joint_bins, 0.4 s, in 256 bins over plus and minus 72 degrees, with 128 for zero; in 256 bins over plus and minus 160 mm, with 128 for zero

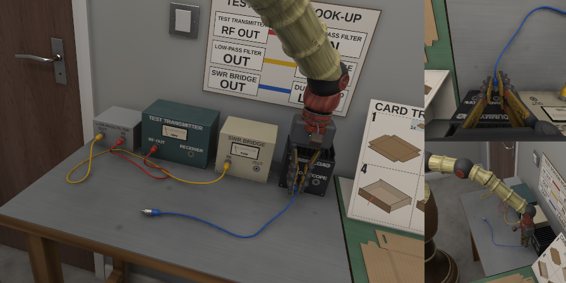R joints 29 62 15 48 0 55 -40, 724 -391 55, 0 0 -100, -18 98 0, 13. Torso joints 315. Camera 21 -377 495, 85 27 -46, 35 -93 11

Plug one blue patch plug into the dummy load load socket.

128 128 128 129 128 128 128 0 128
